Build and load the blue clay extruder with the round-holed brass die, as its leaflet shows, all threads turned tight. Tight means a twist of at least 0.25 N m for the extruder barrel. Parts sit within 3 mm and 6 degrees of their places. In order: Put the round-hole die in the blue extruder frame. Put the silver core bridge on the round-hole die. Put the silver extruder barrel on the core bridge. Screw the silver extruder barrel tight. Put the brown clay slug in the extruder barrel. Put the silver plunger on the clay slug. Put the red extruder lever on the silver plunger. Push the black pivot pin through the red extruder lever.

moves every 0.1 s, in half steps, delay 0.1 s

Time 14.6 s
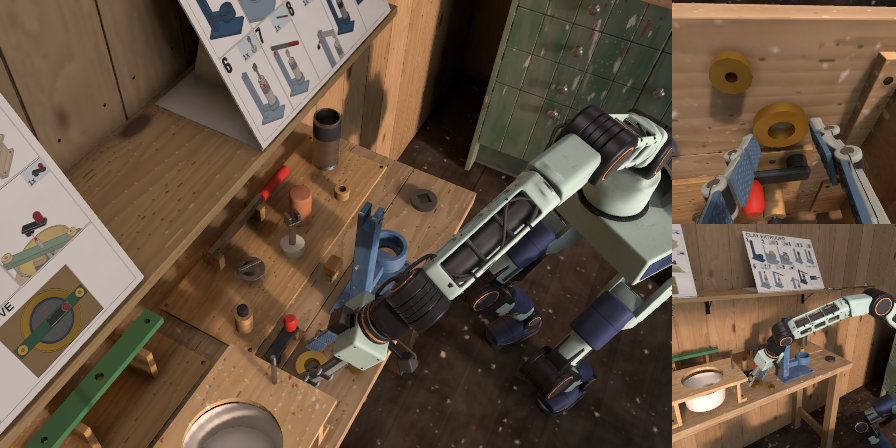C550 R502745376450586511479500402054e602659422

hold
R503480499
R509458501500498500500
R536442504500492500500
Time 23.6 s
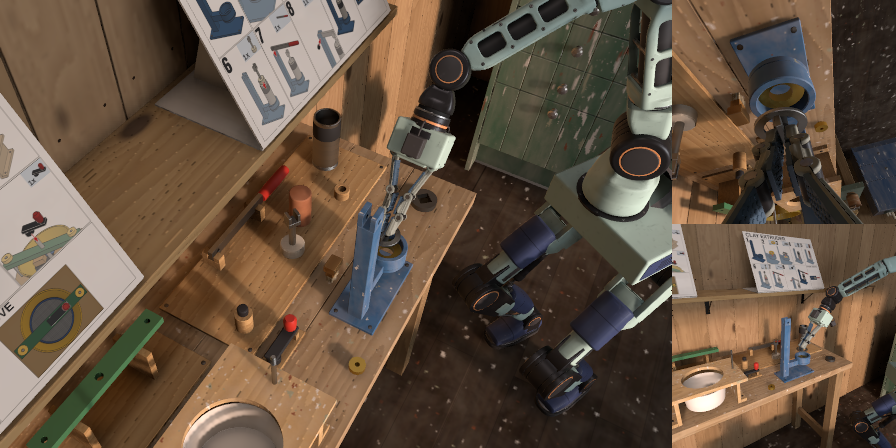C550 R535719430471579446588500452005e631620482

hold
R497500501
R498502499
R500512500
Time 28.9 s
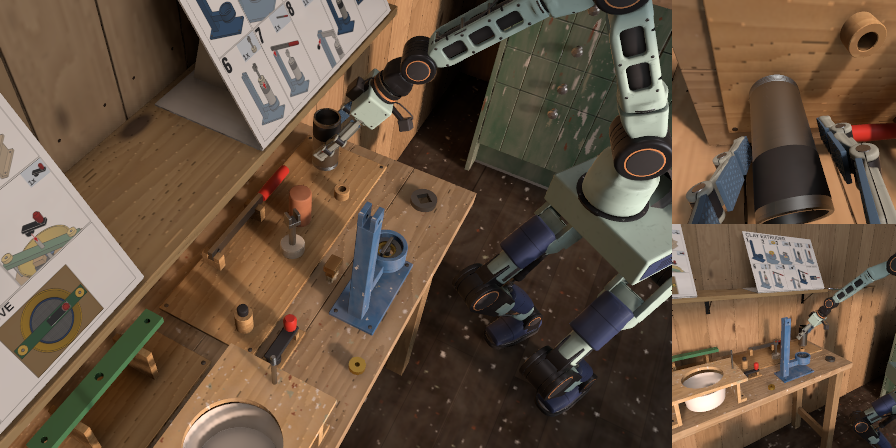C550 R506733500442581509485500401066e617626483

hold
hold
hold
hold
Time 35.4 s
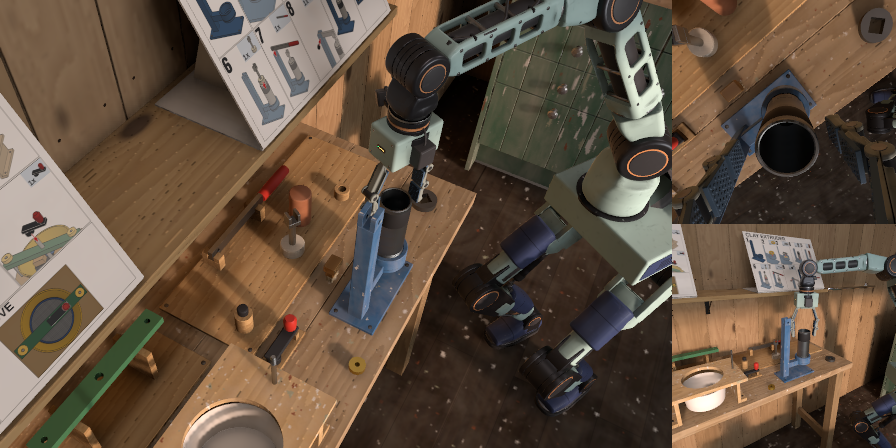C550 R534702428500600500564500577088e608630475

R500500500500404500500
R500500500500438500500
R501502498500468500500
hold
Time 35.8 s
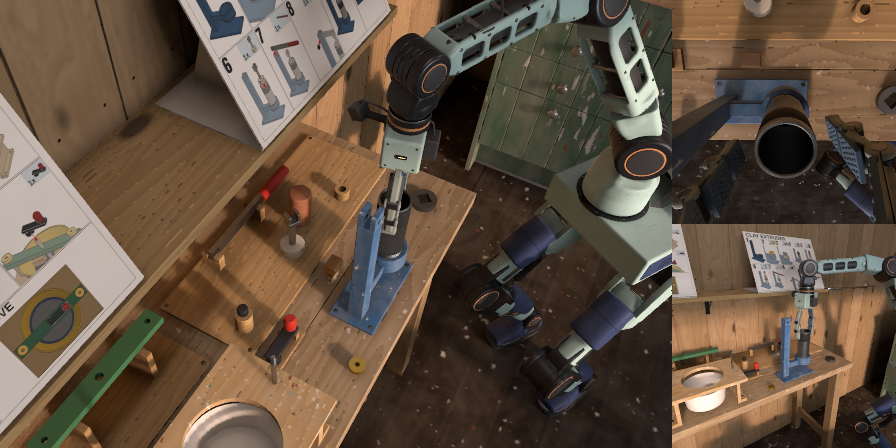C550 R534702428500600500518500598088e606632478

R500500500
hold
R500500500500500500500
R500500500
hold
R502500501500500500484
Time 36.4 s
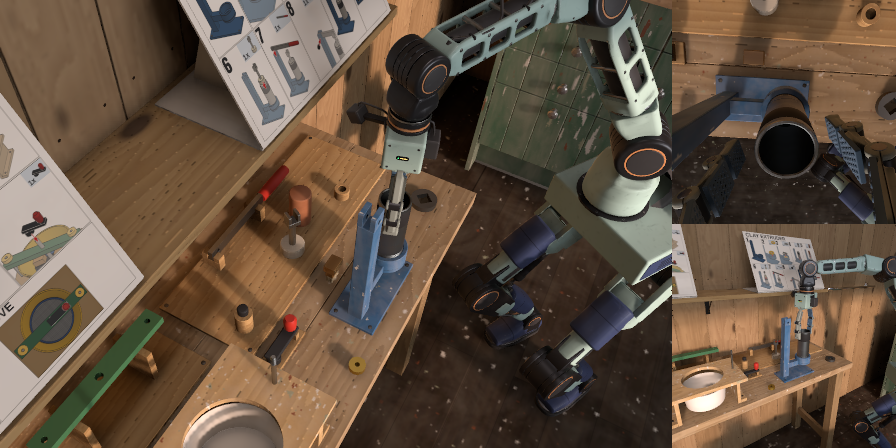C550 R534702428500600500517500599088e606632478

R502500504
R502500504500500500466
hold
hold
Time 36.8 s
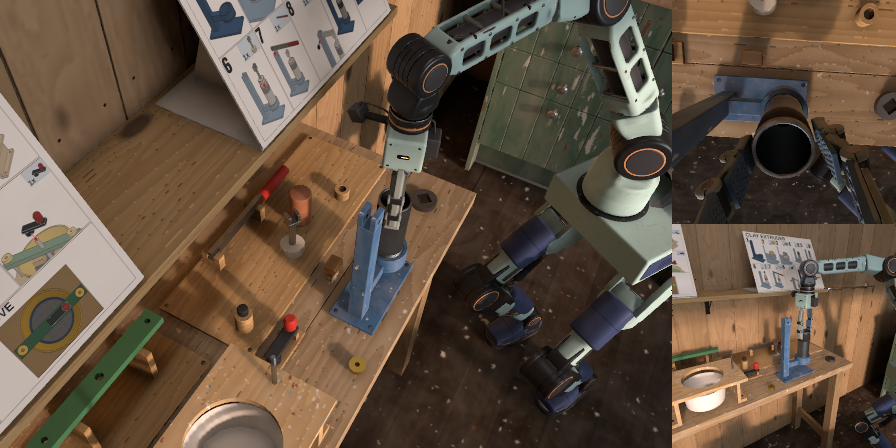C550 R534702428500600500517500599056e607631478

hold
R502502501500526500500
R502502501500574500500
R502502501500606500500
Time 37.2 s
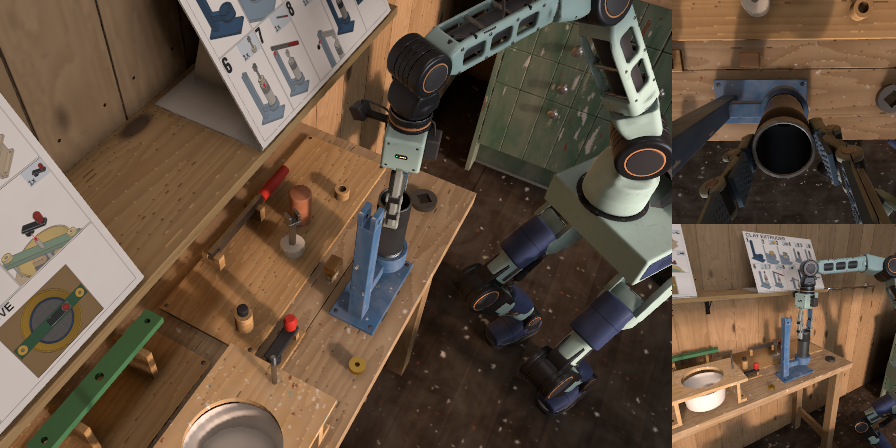C550 R534702428500600500540500592056e608631477

R502502501500618500500
R502502501500618500500
R502502501500618500500
R502502501501618498500
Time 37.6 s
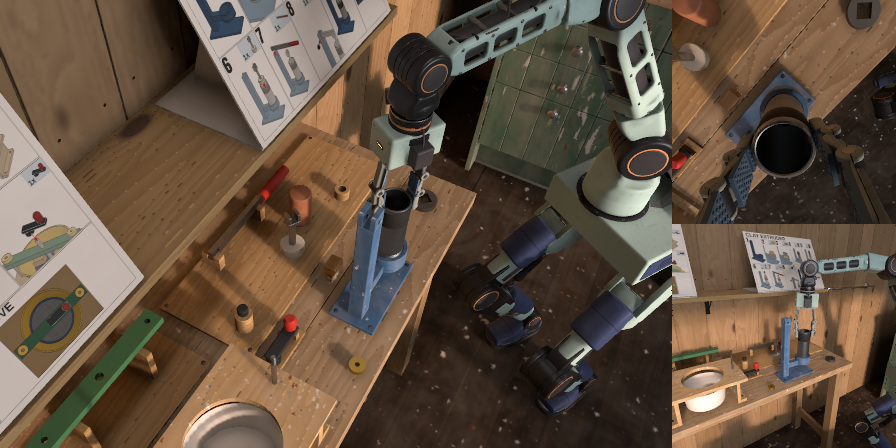C550 R534702428500600500596500528056e611629473

R502502501501618498500
R502502501501618498500
R502502501501618498500
R502502501501618498500
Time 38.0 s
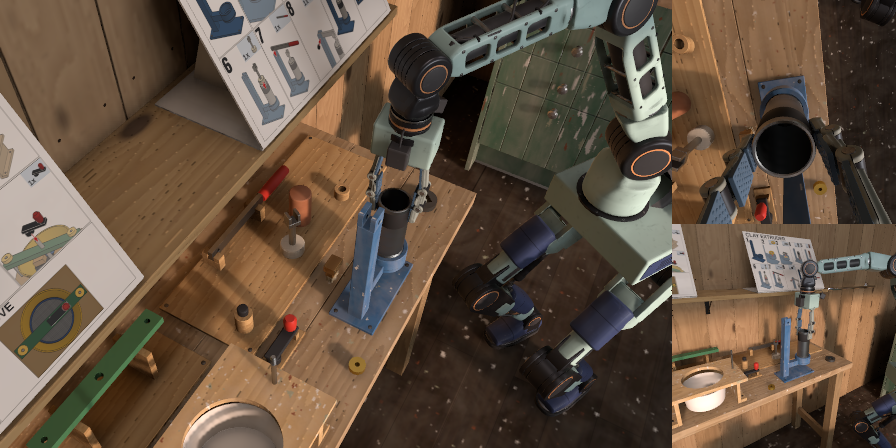C550 R534702428500600500583500444056e613628469

R502502501500618500500
R502502501498618499500e504500493
R502502501498618499500
R502502501499616497500
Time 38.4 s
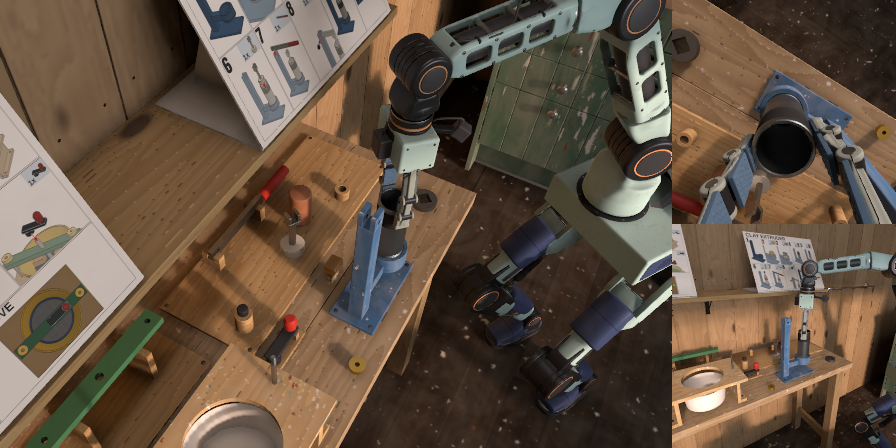C550 R534702428500600500510500400056e614628467

R502502501501618498500
R502502501500620500500
R502502501500618500500
R502502501500616500500
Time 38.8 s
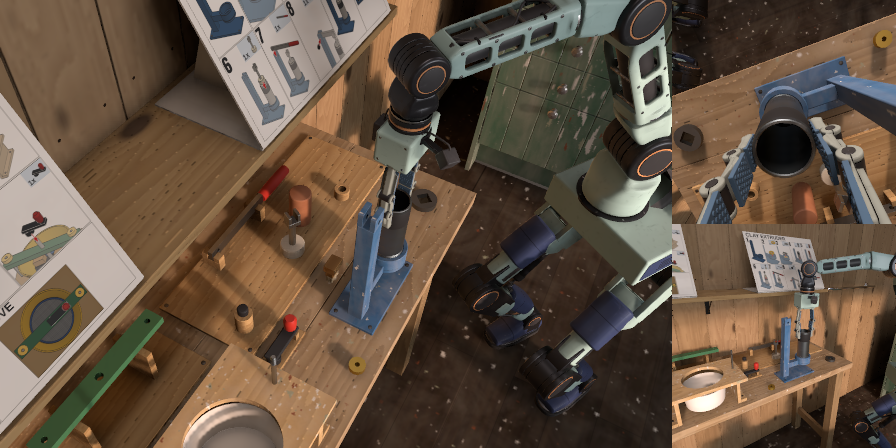C550 R534702428500600500429500429056e615628463

R502502501501618498500
R502502501501618498500
R502502501501616498500
R502502501501598498500
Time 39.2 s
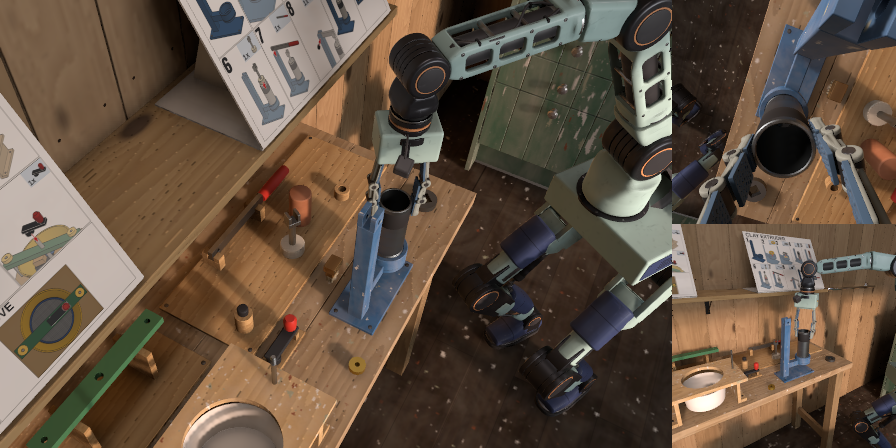C550 R534702428500600500400500509056e617627460

R502502501501566498500
R502500501500534500517
hold
R500500500
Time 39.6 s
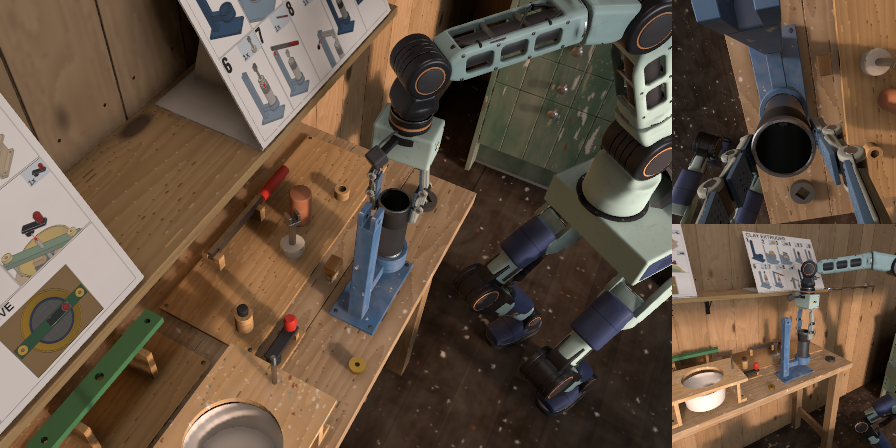C550 R535703429500600500409500540063e617627459

hold
R498500499501474498500
R500500500500428500500
R500500500500394500500
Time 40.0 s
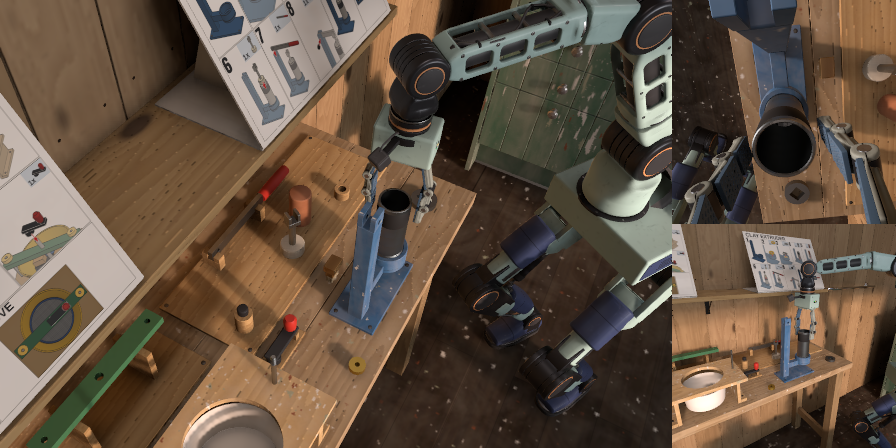C550 R535703428500600500401500517073e617627460

R500498500500384500500e491500521
R498500499500382500500
R499502502500382500500
R501500498500382500500
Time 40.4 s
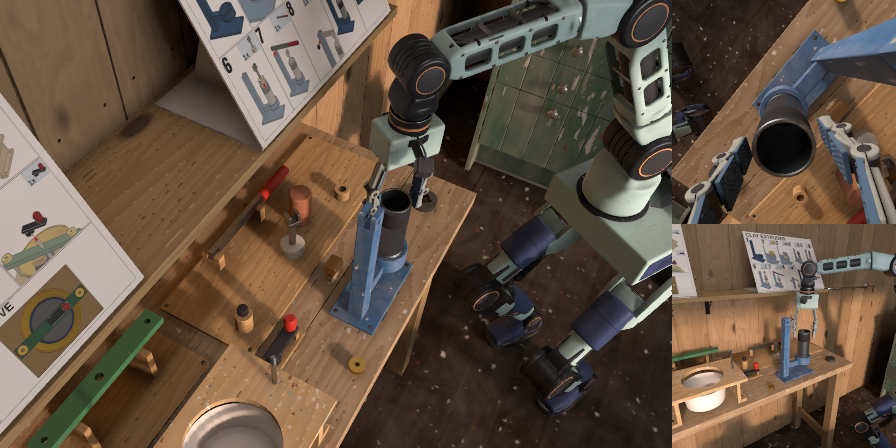C550 R535703428500600500424500435073e615627463

R500500500500382500500
R500500500500384500500
R500500500500384500500
R500500500500382500500
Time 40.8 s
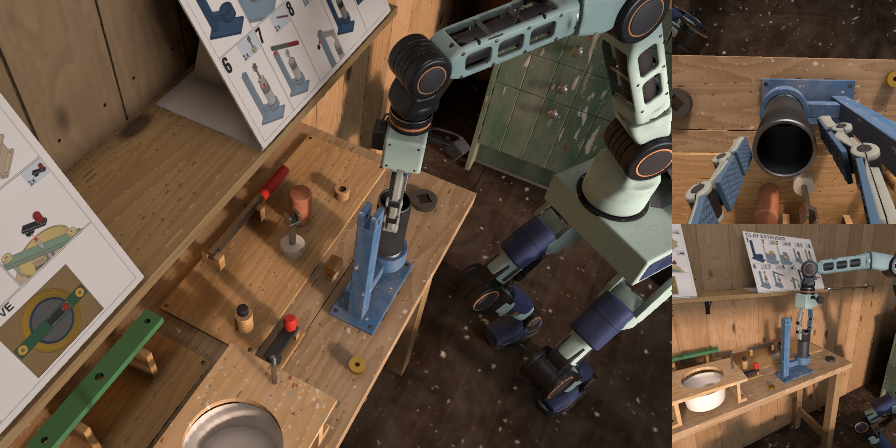C550 R535703428500600500502500400073e614628466

R500500500500382500500
R500500500500384500500
R500500500500384500500
R500500500500382500500
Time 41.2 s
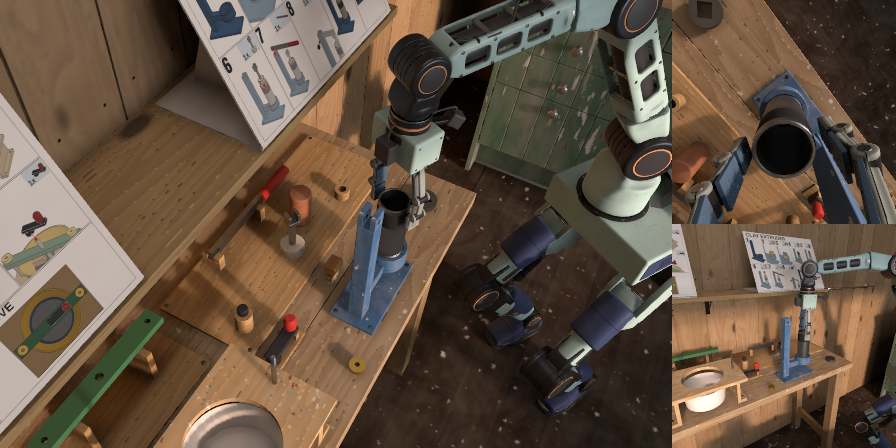C550 R535702428500600500578500437073e613628469

R501502498500382500500e489504521
R500500500500382500500
R499500502500384500500
R500500500500382500500
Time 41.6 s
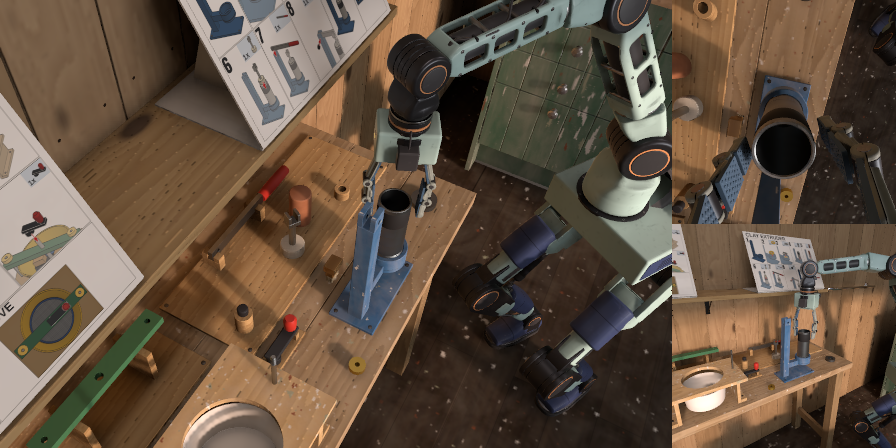C550 R535703428500600500598500520073e610629473

R500500500500384500500
R500500500500382500500
R500500500500384500500
R500500500500402500500
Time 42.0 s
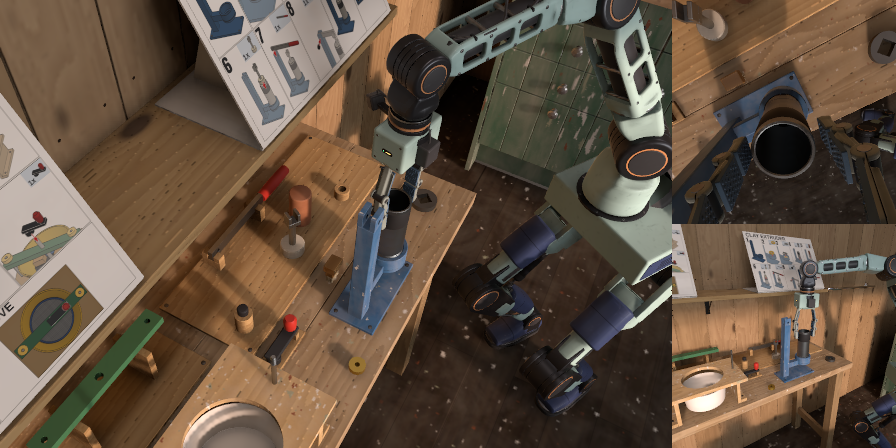C550 R535703428500600500547500588073e608630476

R500500500500434500500
R501500498499466502478
hold
R500500500500498500500
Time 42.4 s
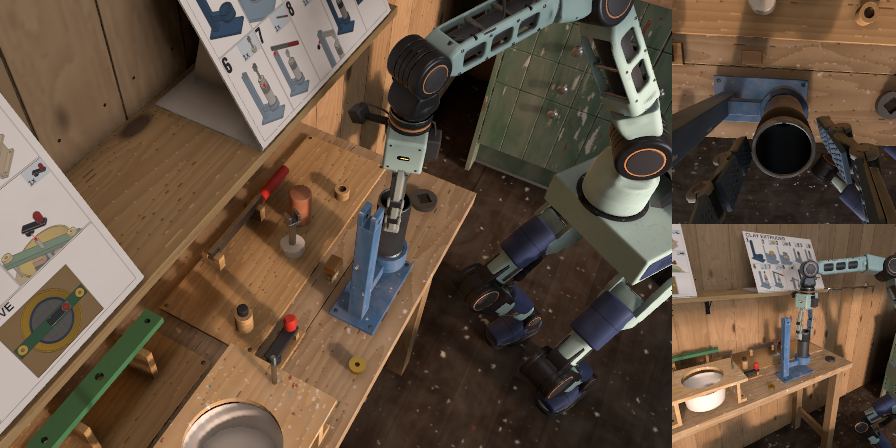C550 R535703428500600500517500599063e608631478

hold
hold
hold
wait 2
R499500502500550500500
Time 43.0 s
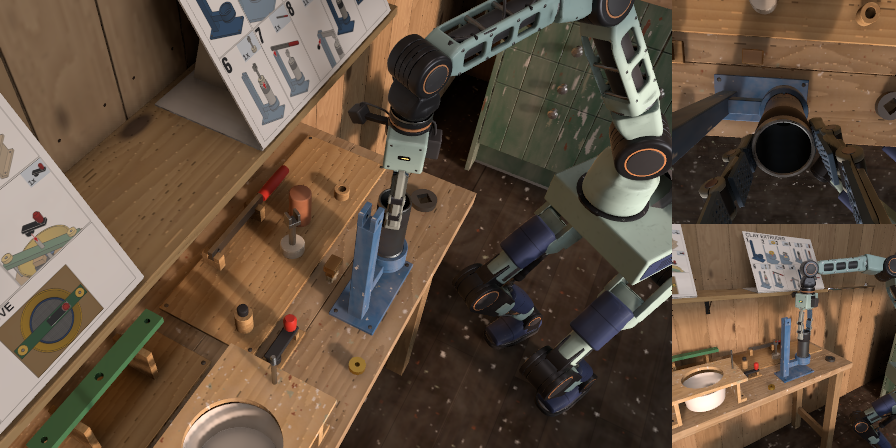C550 R535703428500600500516500599056e608631478

R499500502500598500500e508496488
R499500502500616500500
R499500502500618500500
R499500502500618500500
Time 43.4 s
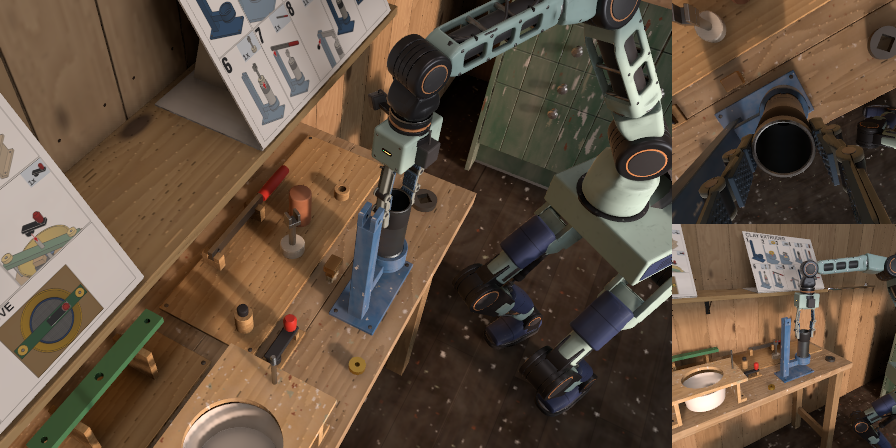C550 R535703428500600500575500566056e609630476

R501500503501618498500
R501500503501618498500
R501502503503616499500
R501500503501616498500
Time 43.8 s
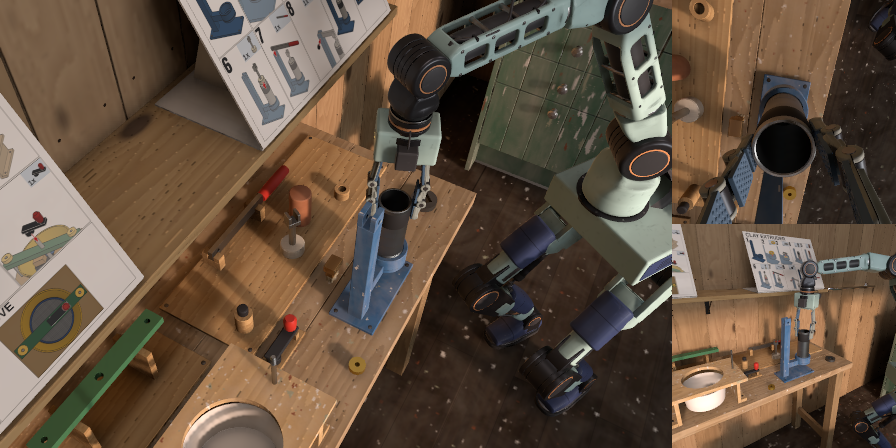C550 R534703428500600500596500474056e612629470

R502500504501618498500
R503500502501616498500
R503500502501616498500
R503500502501618498500
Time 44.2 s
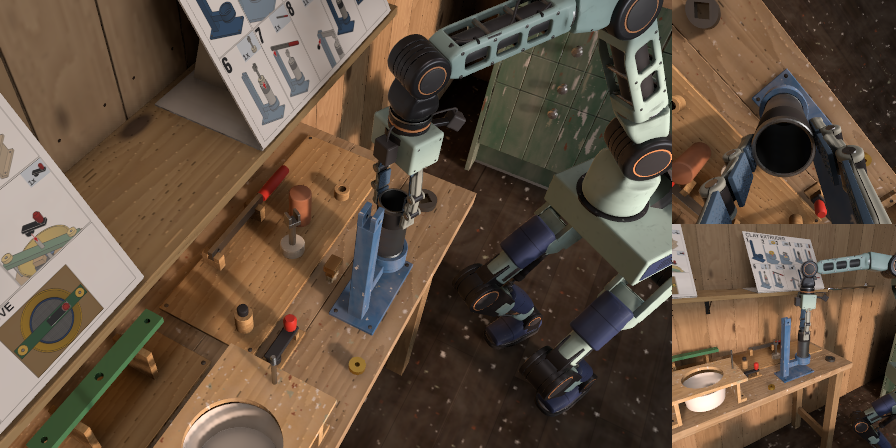C550 R534703428499600500541500409056e614628467

R503500502499616497500e503498492
R503500502499618497500
R504500501500618500500
R503500499500620500500
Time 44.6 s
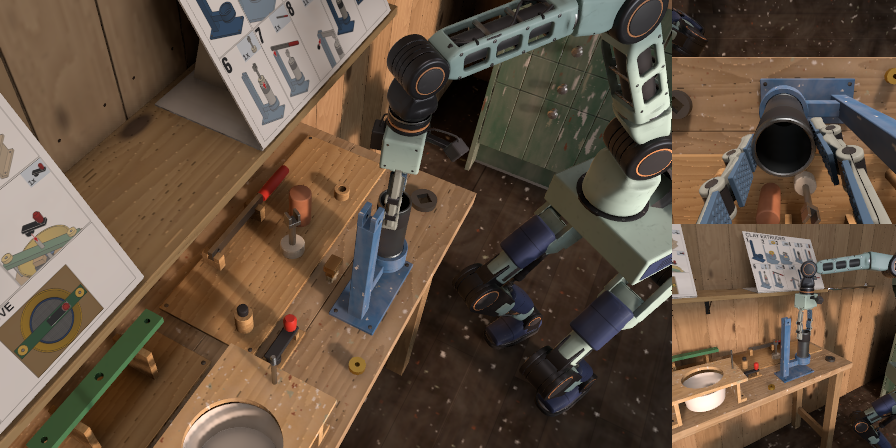C550 R534703428500600500456500410056e615627464

R503500499500618500500
R503500499498618499500
R503500499498618499500
R503500499500618500500
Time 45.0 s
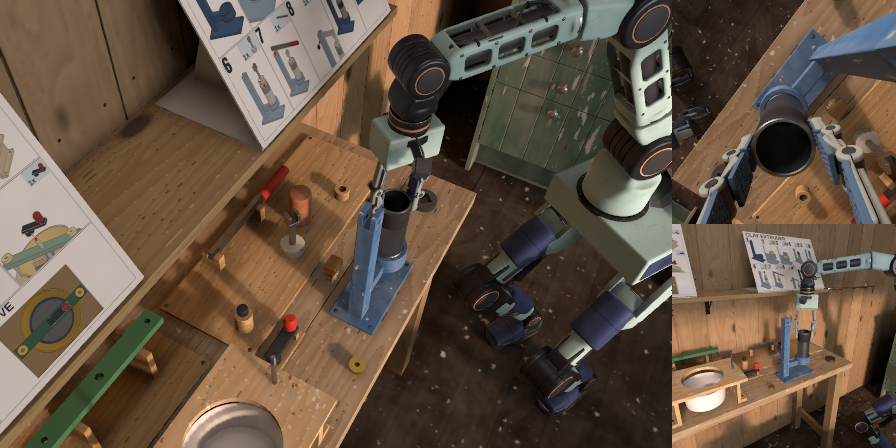C550 R534703429500600500403500477056e616627461

R501500498501610498500
R501500498500582500500
R501500498500548500516
R501500498500522500500
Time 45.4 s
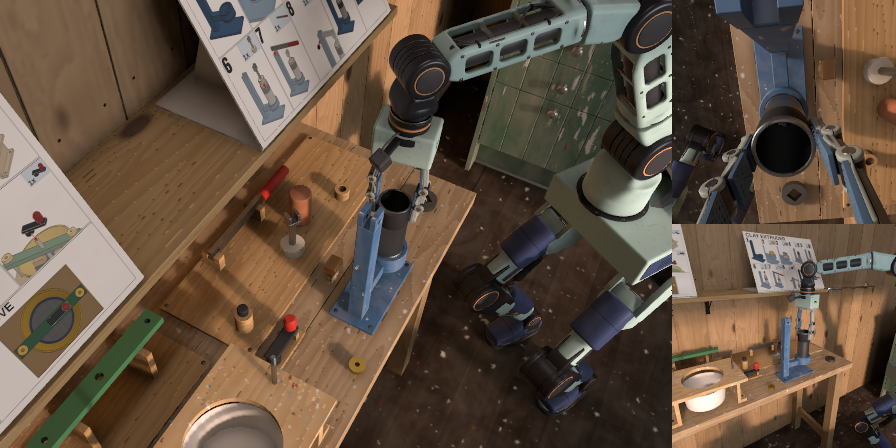C550 R535703428500600500407500538058e617627459

hold
R499500502
R499500502500492500500
R499500502500452500500
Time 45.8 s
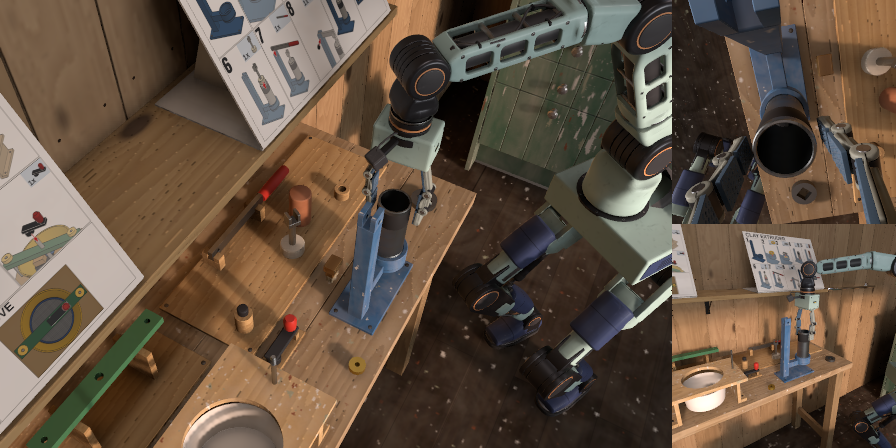C550 R535703428500600500408500538073e617627459

R500500500500408500500
R500500500500386500500e491500521
R500500500500382500500
R500500500500382500500
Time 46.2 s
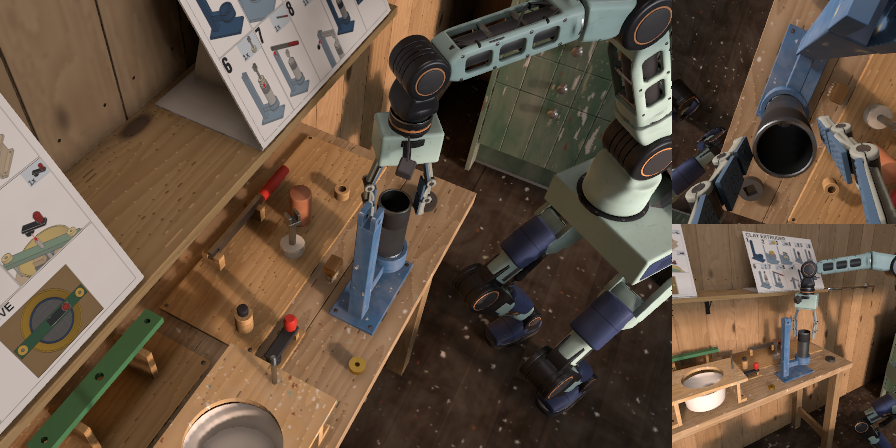C550 R535703429500600500407500464073e616627462

R501500498500382500500
R500500500500382500500
R500500500500382500500
R500500500500384500500
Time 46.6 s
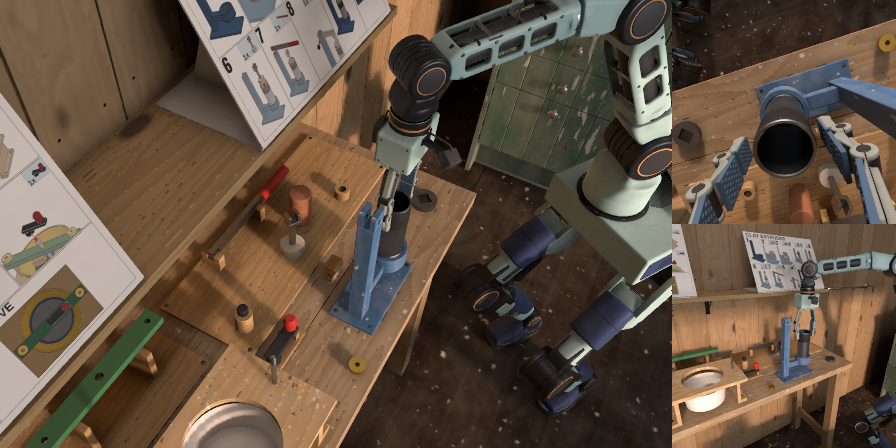C550 R535703428500600500470500405073e615627465

R500500500500384500500
R500502500500382500500
R500500500500384500500
R500500500500384500500
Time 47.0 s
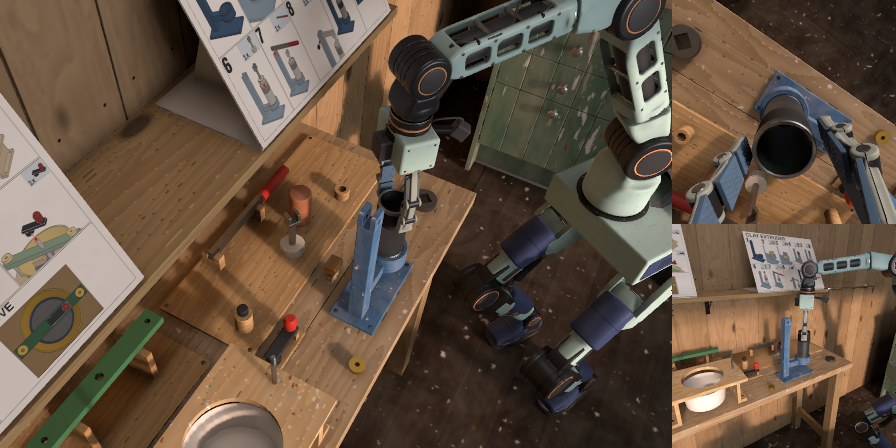C550 R535703428500600500553500415073e613628468

R500500500500382500500e489506521
R500502500500382500500
R499500502500382500500
R500498500500382500500
